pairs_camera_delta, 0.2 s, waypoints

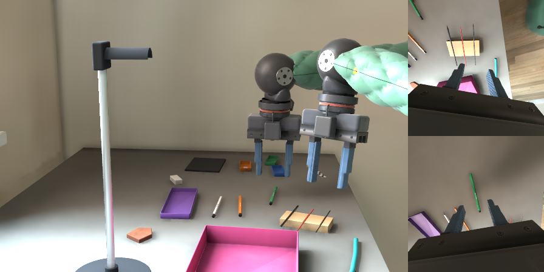R 151 74 1155, 1 97 23, 97 5 -23, 50. L 224 76 963, -11 99 10, 76 14 -63, 50. Camera 394, 0 -97 -22

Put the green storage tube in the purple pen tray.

R: position x=+0 y=+10 z=+1 grip=-33 | L: position x=+0 y=+0 z=+0
